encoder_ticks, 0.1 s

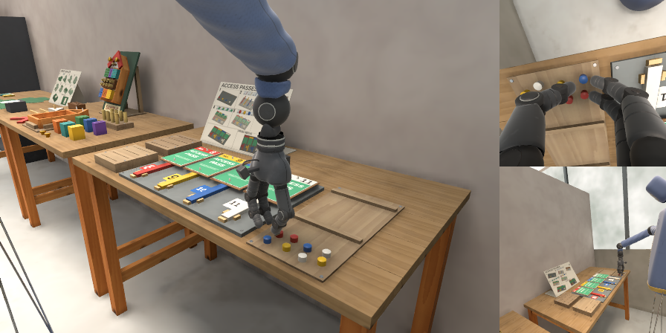R joints 100 73 -123 104 -67 -3 39, 617 -598 46, 0 0 -100, 17 99 0, 24, tips 0 -24 176, 15 22 178, -15 22 178. Torso joints 791. Base. Camera 112 -1090 444, 63 70 -35, 74 -67 -1
3185,2883,654,3235,1284,2012,2494,24,0,-24,176,15,22,178,-15,22,178,791,0,0,2048

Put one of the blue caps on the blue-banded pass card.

3178,2884,656,3235,1288,2010,2527,24,0,-24,176,15,23,177,-15,22,177,791,0,0,2048
